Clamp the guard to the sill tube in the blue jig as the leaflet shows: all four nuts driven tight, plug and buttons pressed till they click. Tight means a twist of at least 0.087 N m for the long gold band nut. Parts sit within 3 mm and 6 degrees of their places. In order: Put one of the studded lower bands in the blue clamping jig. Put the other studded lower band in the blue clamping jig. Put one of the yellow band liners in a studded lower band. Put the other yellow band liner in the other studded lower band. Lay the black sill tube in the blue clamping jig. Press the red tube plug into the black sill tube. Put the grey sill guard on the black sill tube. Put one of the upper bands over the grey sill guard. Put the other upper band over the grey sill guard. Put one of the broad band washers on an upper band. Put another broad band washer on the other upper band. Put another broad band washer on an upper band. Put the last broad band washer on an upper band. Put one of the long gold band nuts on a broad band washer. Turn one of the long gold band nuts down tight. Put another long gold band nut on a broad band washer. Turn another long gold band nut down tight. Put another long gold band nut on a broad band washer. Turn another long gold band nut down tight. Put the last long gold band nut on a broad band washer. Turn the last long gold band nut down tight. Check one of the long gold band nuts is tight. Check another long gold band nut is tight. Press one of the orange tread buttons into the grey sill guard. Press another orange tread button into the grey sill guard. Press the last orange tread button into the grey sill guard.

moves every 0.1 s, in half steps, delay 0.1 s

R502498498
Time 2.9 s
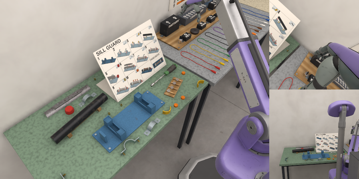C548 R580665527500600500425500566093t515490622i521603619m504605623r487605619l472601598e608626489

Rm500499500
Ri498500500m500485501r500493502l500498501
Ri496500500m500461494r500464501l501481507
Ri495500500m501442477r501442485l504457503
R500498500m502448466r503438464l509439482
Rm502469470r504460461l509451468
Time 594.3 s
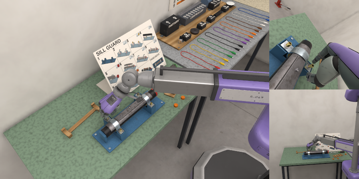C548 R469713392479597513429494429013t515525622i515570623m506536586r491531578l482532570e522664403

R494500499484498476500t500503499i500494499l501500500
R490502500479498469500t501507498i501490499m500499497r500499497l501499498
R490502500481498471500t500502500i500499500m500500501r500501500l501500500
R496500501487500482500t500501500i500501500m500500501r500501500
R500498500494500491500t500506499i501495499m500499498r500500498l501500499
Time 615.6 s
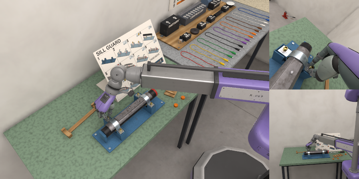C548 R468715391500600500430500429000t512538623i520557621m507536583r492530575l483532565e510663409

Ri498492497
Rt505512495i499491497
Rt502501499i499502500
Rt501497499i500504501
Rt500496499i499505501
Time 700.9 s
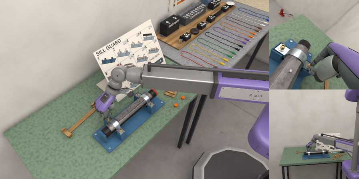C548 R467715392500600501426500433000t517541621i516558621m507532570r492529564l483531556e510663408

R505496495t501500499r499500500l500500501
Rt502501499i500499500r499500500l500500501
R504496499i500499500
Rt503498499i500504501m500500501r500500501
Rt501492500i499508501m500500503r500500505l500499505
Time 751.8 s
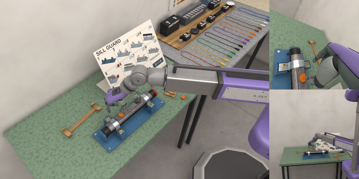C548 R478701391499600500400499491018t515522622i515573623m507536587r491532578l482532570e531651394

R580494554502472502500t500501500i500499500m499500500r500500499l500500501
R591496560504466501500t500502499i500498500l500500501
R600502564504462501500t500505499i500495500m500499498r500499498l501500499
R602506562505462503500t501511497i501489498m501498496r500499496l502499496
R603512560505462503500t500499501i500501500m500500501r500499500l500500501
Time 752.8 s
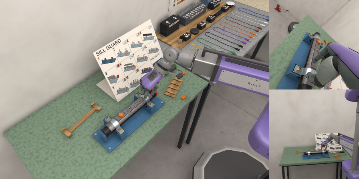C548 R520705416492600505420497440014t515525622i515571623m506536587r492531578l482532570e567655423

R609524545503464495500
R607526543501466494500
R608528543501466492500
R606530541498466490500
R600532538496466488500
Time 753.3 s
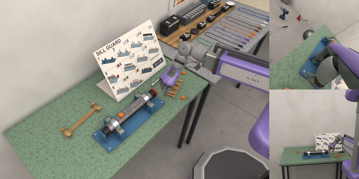C548 R546711427493600504440499420014t515525622i515571623m506536587r492531579l482532570e584660435

R588532532496468488500
R571530525496474490500
R554522517497482492500
R530512509497490494500
hold
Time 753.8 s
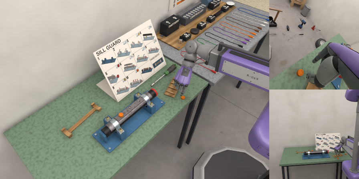C548 R565718433498600500460499408014t515525622i515571623m506536587r492531579l482532570e592665444

hold
hold
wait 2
R500500500
hold
hold
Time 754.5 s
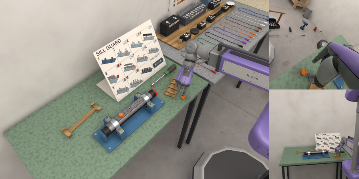C548 R567719434500600499462499408014t515525622i515571623m506536587r492531579l482532570e592666444

hold
R502522502
R502546502502500500500
R502554502
R500544502
R500534502
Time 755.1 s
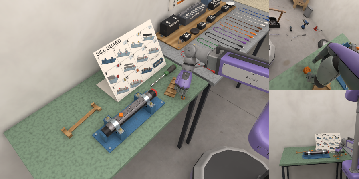C548 R567726434500600500462500408014t515525622i515571623m506536587r492531579l482532570e592672444

R500526502
R502514500
hold
hold
hold
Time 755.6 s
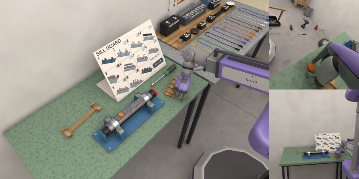C548 R566731434500600500462500408014t514524622i515571623m506536587r492531579l482532570e592676445

Rt500504500i500493499
Rt501506500i501491499
Ri501493499
Rt500505500i500498500
Rt500502500i500502500
Rt500504499i499500500m500500499r500500499
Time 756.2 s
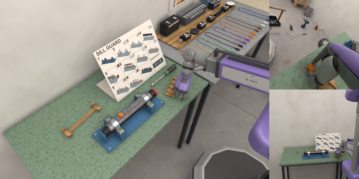C548 R566731434500600500462500408006t515529622i516564622m506536587r492531579l482532570e592676444

Rt501508497i501495499m500499496r500499497l501499497
Rt501512496i501490498m500498496r500499496l502499496
Rt501510497i502490498m501498496r500499496
Rm501498496r500499496l502500496
Rm500498496r500499496l501499496
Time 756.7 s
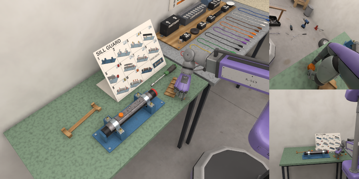C548 R566731434500600500462500408002t515532621i515564622m506534583r492530575l483531567e592676444

Ri501490498m500499496r500499496l501499496
Rm500499496r500499496l501499496
R502496500m500499496r500499496l501500496
R502480500m500499496r500499496
R500460498m500499496r500499496l500500498
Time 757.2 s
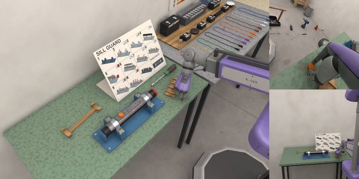C548 R566731434500600500462500408001t515532621i516564622m507532577r492529570l484530560e592676444

R485436492500508500500
R463424484500516500500m500500497r500500497l500500498
R439428472500528500500
R421442462500534502500
R410454458498540502500m500501497r500501498
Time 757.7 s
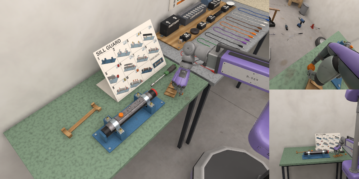C548 R560717431501600501453501412001t515532621i516564622m507532572r492528566l484531557e589665441

R406460457498542502500
R406466457498542502500
R408470459500542502500r500501497
R408472459500542502500
R406472457500542502500
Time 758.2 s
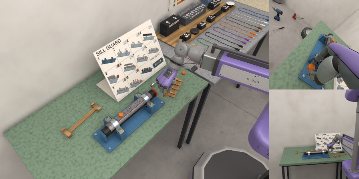C548 R536707420501600500424501434001t515532621i516564622m507533570r492529564l484531556e574656427

R406476457498542502500
R406480457499542504500
R408482457501542504500
R408486457500542502500
R410490458500540502500
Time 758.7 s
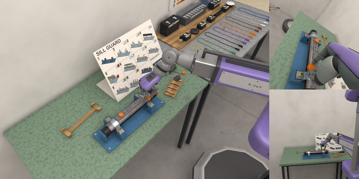C548 R515703411501600500408501461001t515532621i516564622m507533570r492529564l483531556e562653416

R415494461500538502500
R430496467501532504500
R445498475501524504500
R471500485500514502500
R489500494
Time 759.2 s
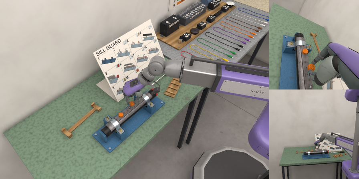C548 R496701402500600500401500488001t515532621i516564622m507533570r492529564l483531556e548652404

hold
R502498502500500502500
hold
hold
R502502500
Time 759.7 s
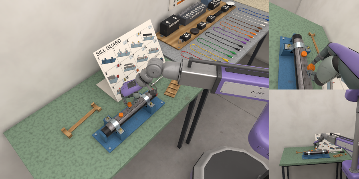C548 R494702401500600500400500491001t515532621i516564622m507533570r492529564l483531556e547652402

R504506501498500502500
R504508501
R505510503
R504510501
R504510499
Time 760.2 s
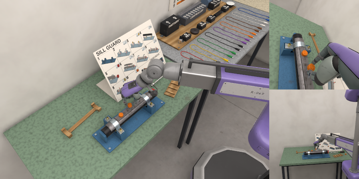C548 R495704401499600499400499491001t515532621i516564622m507533570r492529564l483531556e547654403

R502510500
R502510500
R502508502
R502506502
R502506502
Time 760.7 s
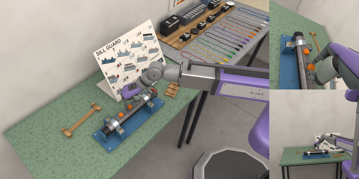C548 R495706401499600499400499491001t515532621i516564622m507533570r492529564l483531556e548656403

R502506500
R502504500
hold
Rt502509498i501490498
hold
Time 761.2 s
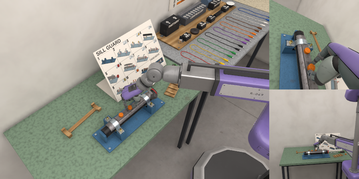C548 R495708401499600499400499491001t515532621i516564622m507533570r492529564l483531556e547658403

hold
hold
hold
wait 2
R504498499
hold
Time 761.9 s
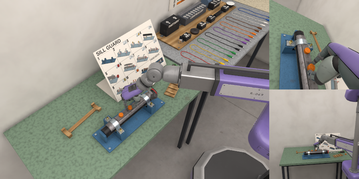C548 R495708401499600499400499491001t515532622i515564622m507533570r492529564l483531556e547658403

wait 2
Rt501505498i501494499r500500499
R502496500t500501500i500499500r500500499
Rt500499500i500501500r499500500
Rr499500500
R504498501t500499500i500501500r500500499
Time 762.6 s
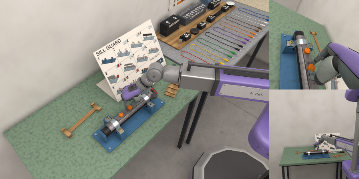C548 R495708401499600499400499491003t515531622i515565623m507533570r493529564l483531556e548657402

R504496501i500501500r500500499
R502492502t500496500i499504500
R502488500t500492500i499508500m500502505r500500504l499501504
R502484500i500508500m500501510r500499506l500500505
R502482500i500504500m500500510r499501509l499501510
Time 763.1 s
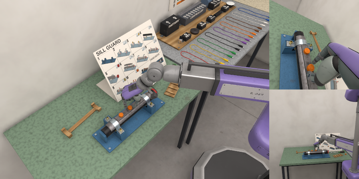C548 R495707401499600499400499491009t515527622i515569623m507533571r492529565l483531557e548657402

R496480501m499501509r499502509l500501507
R488482500m499503505r499502505l499501505
R475488498m500503505r500501503l500501502
R469494499m500501503r500501502l500501505
R478496500m500500502r500501502
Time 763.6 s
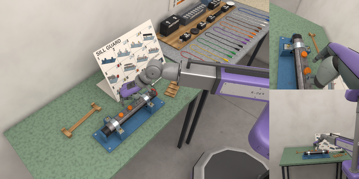C548 R492703401499600499400499491017t515522622i515573623m506536584r491530576l482532566e545654402

Rm500500502
R500496500
hold
hold
R502502502
R500506502
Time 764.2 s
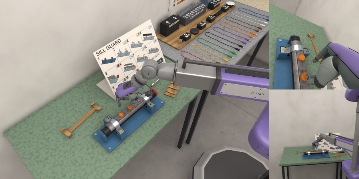C548 R489703401499600499400499491017t515522622i515573623m506536587r491532578l482532570e542653402

R498508500
R496508501
R498510500
R500510500
R502508500
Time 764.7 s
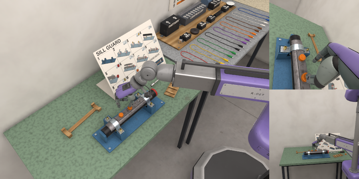C548 R488705401499600499400499491017t515522622i515573623m506536587r491532578l482532570e541655402

R502510502
R500512502
R500514502
R500516500
Rt500499501
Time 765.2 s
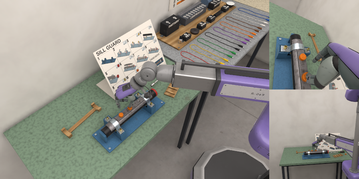C548 R488706401499600499400499491017t515523621i515573623m506536587r491532578l482532570e540656402

hold
Rt501498501
hold
Rt501498502
R502504502
R502494502
R502478502
R502464500
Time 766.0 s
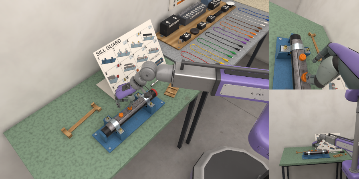C548 R488706401500600499400500491018t515522623i515573623m506536587r491532578l482532570e540656402

R504468501
R502484502t500501499
R502496502
hold
hold
R526500522500502500500t499502500i500498500
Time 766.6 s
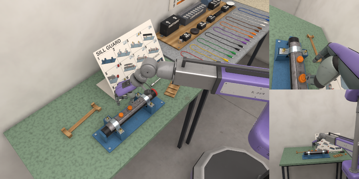C548 R488701401499600499400499491018t515522622i515573623m506536587r491532578l482532570e541652402

R550502546500502498500t500506499i501493500m500500498r500499498l500500499
R577506570501502496500t500501500i500498500m499500500r500499500l500500501
R584508579501502496500t500501500r499500500
R591510584501504496500t500499500m500500501r500500501
R591510584501504496500
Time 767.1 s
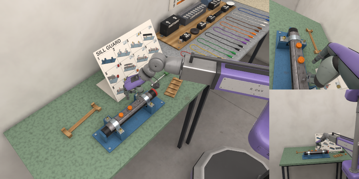C548 R500702412500600500400500492013t515525622i515570623m506536586r491531578l482532570e552653411

R593512584501502496500i500501500r500500499
R591514584499502496500r500500499
R591514586499502496500
R591516586
R593516586502502498500
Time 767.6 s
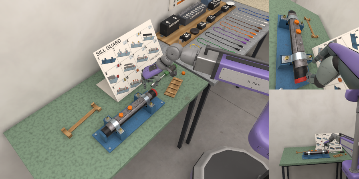C548 R522706433503600499400503495014t515525622i515571623m506536587r491531579l482532570e570655427

R591518584500502498500
R591518584500502498500
R591518584500502498500
R591518584500502500500
R591522584500502500500
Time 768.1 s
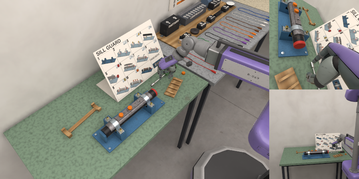C548 R543710453503600499400503496014t515525622i515571623m506536587r491531579l482532570e589658442

R591524584500502502500
R589524585502502502500
R584522579502502502500
R579522572502502502500
R564518558500502502500
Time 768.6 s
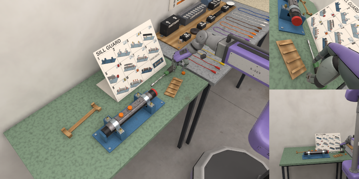C548 R565716473501600499400501497014t515525622i515571623m506536587r491531579l482532570e607664458

R548514543500502502500
R526508524
hold
hold
hold
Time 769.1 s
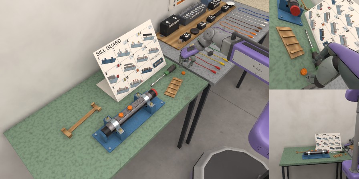C548 R575719483499600499400499499014t515525622i515571623m506536587r491531579l482532570e615667465

hold
hold
R500500500
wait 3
R502520500502500500500
R502542500
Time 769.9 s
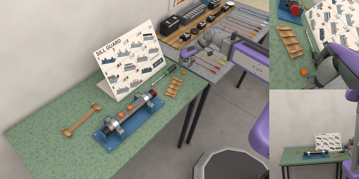C548 R574719483500600499400500499014t515525622i515571623m506536587r491531579l482532570e615667465

R502550498
R502544498
R502532500
R502524500
R502514500
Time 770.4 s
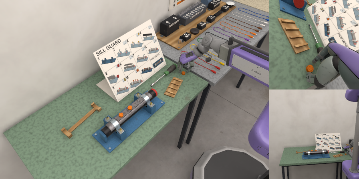C548 R575730483500600500400500499014t515525622i515571623m506536587r491531579l482532570e615675465

hold
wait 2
R500498500t500503500i501493499
Rt500504500i501492499
hold
Rt500504500i500499500
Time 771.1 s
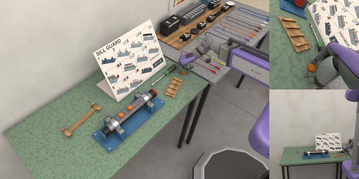C548 R575731482500600500400500499008t515527622i516565622m506536587r491531579l482532570e615676465

hold
Rt500503500
Rt500504500i500499500
Rt500504500
Rt499500500i500502500
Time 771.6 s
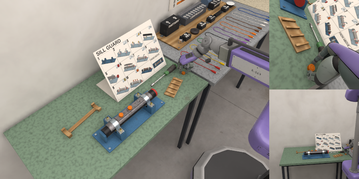C548 R575731482500600500400500499005t515531622i516565623m506536587r491531579l482532570e615676465

Rt500504498i500496499m500500499r500500498l501500499
Rt501508497i501491498m500498496r500499496l501499497
Rt501511496i501489498l502499496
Rm500498496r500499496l502499496
Rm500498496r500499496l502500496
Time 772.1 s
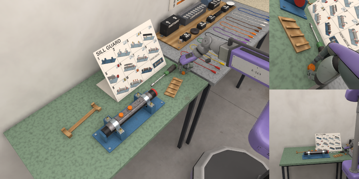C548 R575731482500600500400500499002t515533621i515564622m506535583r492531576l483531567e615676465

Rm500498496r500499496l501499496
Rm500499496r500499496l501499496
Rm500499496r500499496l500499496
R502496500m500499496r500499496
R502480500m500499496r500499496l500500498
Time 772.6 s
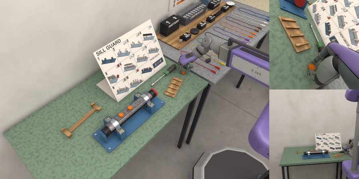C548 R575731482500600500400500499001t515533621i515564623m506533578r492529570l484530560e615676465

R498460498m501499496r500499496l501501498
R485440484
R468430465500496498500m500500497r500500496l500501498
R446438442500494498500
R429454429500492498500
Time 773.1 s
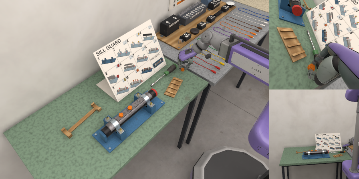C548 R571720478501600500400501497000t515533621i515564623m507532573r492528566l483531557e613668463

R422466422500492498500m500501498r500501497
R419470418500492500500
R419474416498492500500
R417476416498492500500
R418476418498490500500
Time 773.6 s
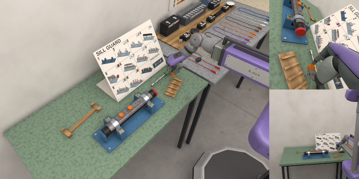C548 R551712459502600500400502491001t515533621i515564623m507533570r492529564l483531556e597660449

R419476418500490502500
R419478416500492502500
R419478416500492502500
R419480418498492502500
R419480418498490502500
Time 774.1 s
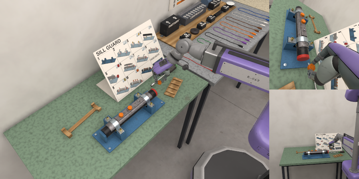C548 R531707439503600501401503484001t515533621i515564623m507533570r492529564l483531556e580656434

R419482418498490502500t500509498
R419484418498492502500
R424486421498492502500
R431488428499494504500
R444490442499494504500
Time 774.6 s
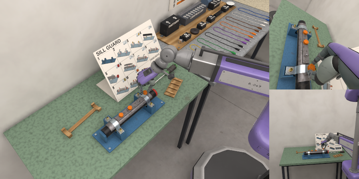C548 R512703419502600501403502476001t514533622i515564623m507533570r492529564l483531556e562653420

R459494458
R478496479498498502500
hold
R502498500
hold
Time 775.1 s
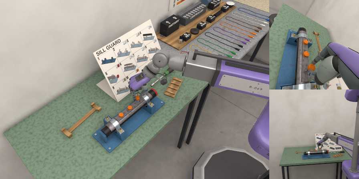C548 R504702412500600501403501474001t514533622i515564623m507533570r492529564l483531556e554652414

hold
hold
hold
R505498503
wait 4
R504502499498500502500
R506506499
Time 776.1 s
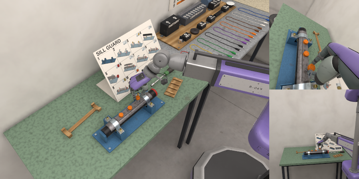C548 R504702412500600500403500474001t514533622i515564623m507533570r492529564l483531556e554652414

R506510499499500504500
R506510501
R504510501
R502510502
R502510500
